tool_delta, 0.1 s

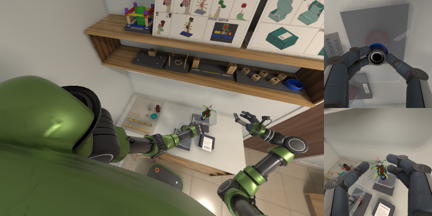R 465 564 323, -19 34 92, 98 12 16, 32, tips 0 -25 145, 12 24 147, -12 24 147. L 190 940 331, 0 100 0, -88 0 47, 27, tips 0 22 146, 12 -22 147, -12 -22 147. Base. Camera 1060, 0 83 55, 100 0 0

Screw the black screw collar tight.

R500500500500500500501t500500500i500500500m500500500 L499500500500500511484t500481491i500515494m500515494 B500500500
